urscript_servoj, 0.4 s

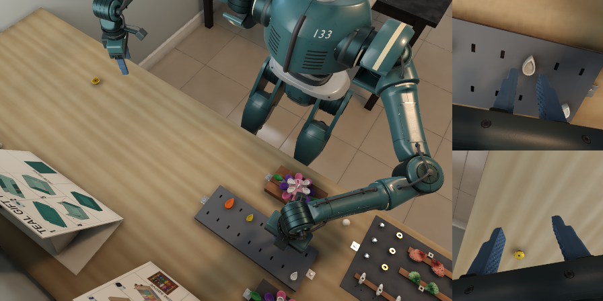R joints 102 91 -98 106 -89 93 -115, 361 -480 158, 1 0 -100, 77 64 1, 62. L joints 72 43 -79 84 77 -87 40, 524 250 47, 0 0 -100, -1 100 0, 25. Torso joints 369. Base. Camera 806 255 962, -40 -29 -87, -59 81 1
servoj([1.7840, 1.5893, -1.7119, 1.8559, -1.5609, 1.6314, -2.0023]) # right
rq_move(112) # right
servoj([1.2570, 0.7497, -1.3756, 1.4587, 1.3436, -1.5216, 0.6987]) # left
rq_move(197) # left
set_torso([0.369])
set_base([0.000, 0.000, 0.0000])

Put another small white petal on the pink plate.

servoj([1.7831, 1.5894, -1.7129, 1.8560, -1.5614, 1.6296, -2.0024]) # right
servoj([1.2489, 0.7423, -1.4086, 1.4430, 1.3406, -1.4814, 0.6981]) # left
